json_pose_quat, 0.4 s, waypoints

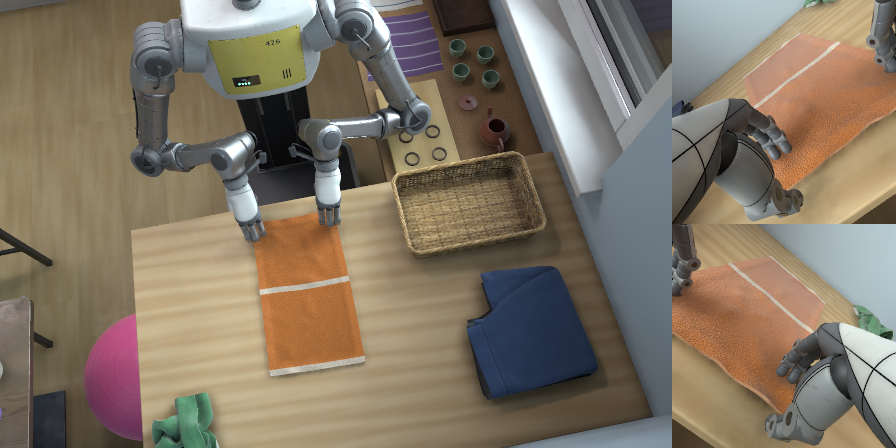R 409 -102 25, 4 2 -100, 100 8 4, 47, tips 14 20 134, 25 83 135, 6 84 135, -11 84 131. L 409 91 25, 5 -2 -100, -100 9 -5, 46, tips 14 -21 134, 25 -82 135, 6 -84 135, -11 -84 131. Base. Camera 1074 49 1534, -38 4 -92, 19 98 -4
{"right": {"position": [0.409, -0.102, 0.025], "rotation": [0.008, 0.679, 0.734, 0.022], "gripper": 0.047, "thumb": [0.014, 0.020, 0.134], "index": [0.025, 0.083, 0.135], "middle": [0.006, 0.084, 0.135], "ring": [-0.011, 0.084, 0.131]}, "left": {"position": [0.409, 0.091, 0.025], "rotation": [0.009, -0.676, 0.737, -0.025], "gripper": 0.046, "thumb": [0.014, -0.021, 0.134], "index": [0.025, -0.082, 0.135], "middle": [0.006, -0.084, 0.135], "ring": [-0.011, -0.084, 0.131]}, "base": [0.000, 0.000, 0.000]}

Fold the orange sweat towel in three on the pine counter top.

{"right": {"position": [0.409, -0.101, 0.019], "rotation": [0.016, 0.678, 0.734, 0.029], "gripper": 0.048, "thumb": [0.014, 0.019, 0.134], "middle": [0.006, 0.083, 0.135]}, "left": {"position": [0.408, 0.090, 0.018], "rotation": [0.014, -0.679, 0.734, -0.029], "gripper": 0.048, "thumb": [0.014, -0.019, 0.134], "index": [0.025, -0.083, 0.135], "middle": [0.006, -0.082, 0.135]}}
